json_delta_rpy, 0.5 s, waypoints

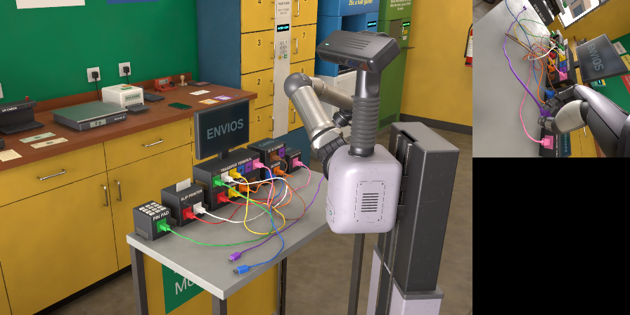R 29 -512 1007, 7 -21 -98, 98 20 3, 10, tips 13 26 105, 20 46 105, 6 51 106, -8 36 47. Base. Camera 422 1127 1617, -4 -93 -36, -100 4 -1

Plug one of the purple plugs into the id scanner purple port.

{"arm": {"position": {"x": 84.8, "y": -36.3, "z": -18.3}, "rotation": {"roll": -0.1, "pitch": -0.9, "yaw": 33.5}, "grip": 0.00, "thumb": {"thumb_x": 2.0, "thumb_y": 20.0, "thumb_z": -7.0}, "index": {"index_x": -2.3, "index_y": -9.6, "index_z": -3.9}, "middle": {"middle_x": -1.2, "middle_y": -10.1, "middle_z": -4.4}, "ring": {"ring_x": 0.0, "ring_y": 0.0, "ring_z": -0.1}}, "base": {"forward": 0.0, "left": 0.1, "turn_left": 0.0}}
